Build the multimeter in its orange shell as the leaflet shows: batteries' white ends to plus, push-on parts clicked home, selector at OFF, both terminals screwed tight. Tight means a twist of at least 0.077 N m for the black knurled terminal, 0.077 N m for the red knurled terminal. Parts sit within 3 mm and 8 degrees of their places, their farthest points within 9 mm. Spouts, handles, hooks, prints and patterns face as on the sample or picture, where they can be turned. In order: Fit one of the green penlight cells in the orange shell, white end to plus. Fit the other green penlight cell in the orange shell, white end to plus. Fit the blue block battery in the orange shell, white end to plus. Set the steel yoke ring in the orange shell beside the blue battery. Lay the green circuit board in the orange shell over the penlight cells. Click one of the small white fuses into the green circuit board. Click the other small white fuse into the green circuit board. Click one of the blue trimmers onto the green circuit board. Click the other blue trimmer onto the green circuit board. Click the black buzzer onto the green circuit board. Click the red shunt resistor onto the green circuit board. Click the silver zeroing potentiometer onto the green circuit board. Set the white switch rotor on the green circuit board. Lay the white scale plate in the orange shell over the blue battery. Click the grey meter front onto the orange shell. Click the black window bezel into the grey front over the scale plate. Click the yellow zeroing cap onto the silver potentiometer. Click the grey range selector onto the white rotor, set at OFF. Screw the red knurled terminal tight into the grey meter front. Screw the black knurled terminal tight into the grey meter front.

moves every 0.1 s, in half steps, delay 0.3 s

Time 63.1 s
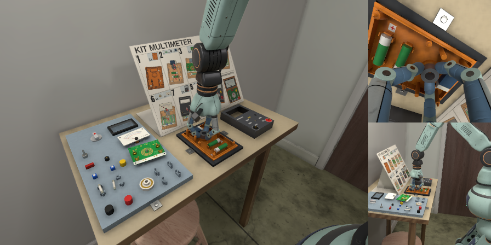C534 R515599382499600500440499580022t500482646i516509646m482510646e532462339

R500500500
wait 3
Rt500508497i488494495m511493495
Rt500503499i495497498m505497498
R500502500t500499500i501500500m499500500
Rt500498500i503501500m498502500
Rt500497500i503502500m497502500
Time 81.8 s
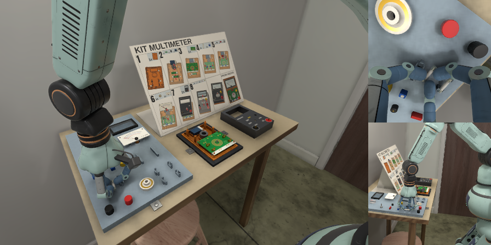C534 R453601332500600500419500441011t500487632i512507632m488507632e497465312

Rm505497500
Ri495497500m505497500
Rt500502499i498499498m502499498
Rt500505498i496498496m504498496
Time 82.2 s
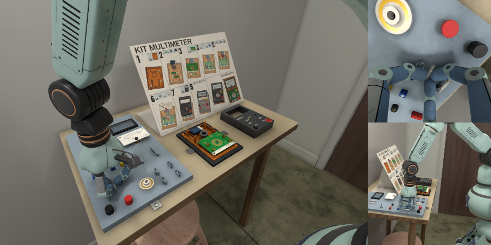C534 R453601332500600500419500441006t500487633i508505633m491505633e497465312

Ri496498495
Rt500505498i495497496m505497496
hold
hold
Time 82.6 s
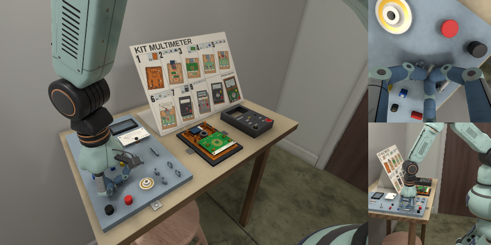C534 R453601332500600500419500441003t500487633i507504633m493504633e497465312

R500488500
R508476504
R531466515
R557466528
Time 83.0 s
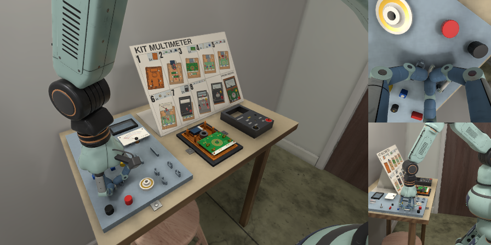C534 R453601332500600500419500441003t500488632i507504633m493504633e497465312

R575476539501502502500
R589488547
R595496547
R595496547
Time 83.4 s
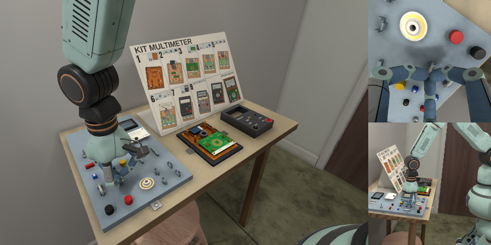C534 R460595335500600500420500441003t500488633i507504633m493505633e503460312

R593496547
R596496549502502499500
R594496549
R593498547
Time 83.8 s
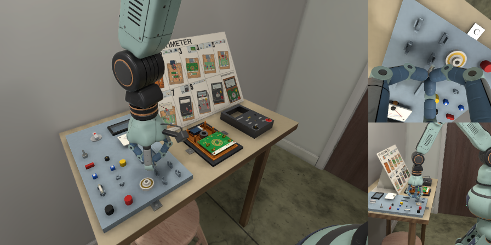C534 R480593345499600500419499441003t500488633i507504633m493505633e514454318

R588498543
R581498541
R567504533502502499500
R549508525
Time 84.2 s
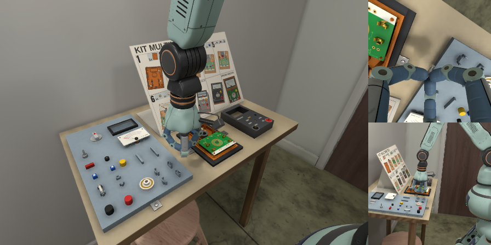C534 R500592355499600501418499442003t500488633i507504633m493505633e524451324

R531512516
R515512507
R505508502
hold
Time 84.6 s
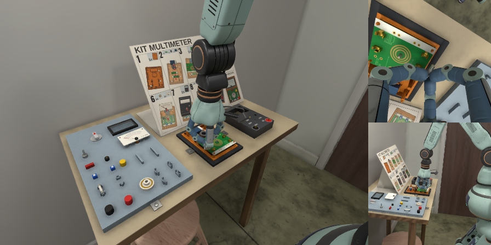C534 R515593362498600502418500443003t500488633i507504633m493505633e532451328

hold
hold
R500502500
R499506503
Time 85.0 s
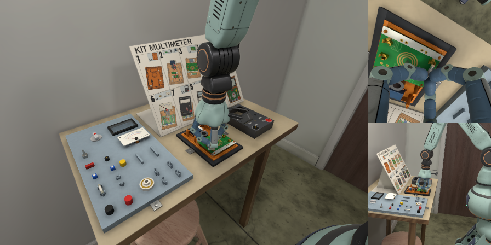C534 R517594364499600502418500443003t500488633i507504633m493505633e533452330

R499508503
R500506500
hold
hold
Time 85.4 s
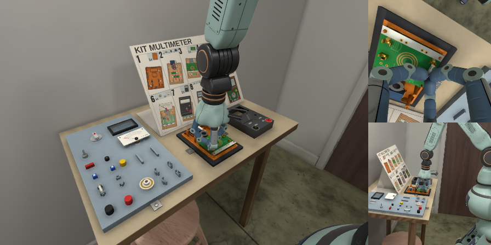C534 R517595364499600502418500443003t500488633i507504633m493505633e532453330

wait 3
R500502500
R499504498
hold
hold
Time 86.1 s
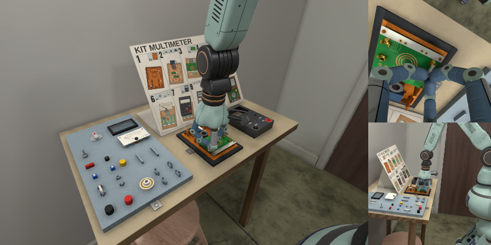C534 R517596364499600502418500443003t500488633i507504633m493505633e532453331

hold
Rt500503498i496497497m503497497
Rt500499499i502501498m498500498
Rt500494500i508504500m492504500
Rt500493500i510505500m490505500
Rt500494501m491505501
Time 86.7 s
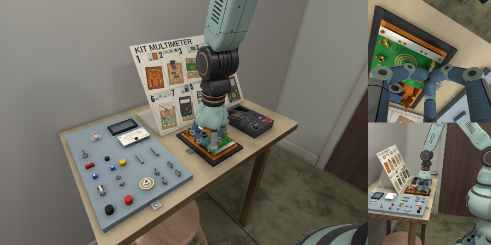C534 R517596363499600502418500443003t500488633i507504633m493505633e532454331

Rt500497500m495502500
hold
hold
R501498502
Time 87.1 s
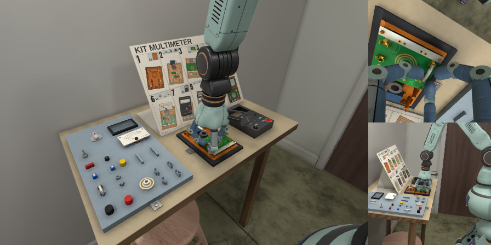C534 R517596363499600502418500443020t500481633i515509632m485509632e532454331

R501492502
R500490500
R499490498
R502494499500508500500
R503498501500520500500
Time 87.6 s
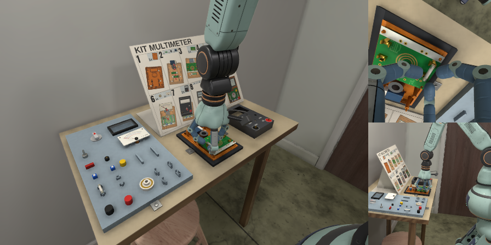C534 R517595364499600502418500443023t500480632i517510633m483509632e532453330

R504500501500530500500
R504500501498532501500
R504500501497532499500
R504500501497532499500
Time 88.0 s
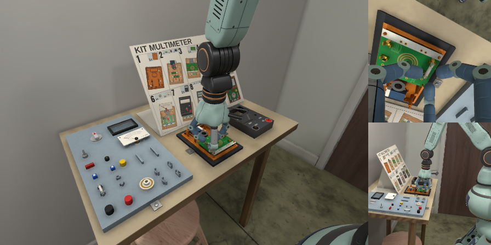C534 R517594364499600502416500446023t500480632i517510633m483509632e533452329

R504500501499532498500
R506500500499532498500
R504500501498524501500
R503500501498512501500
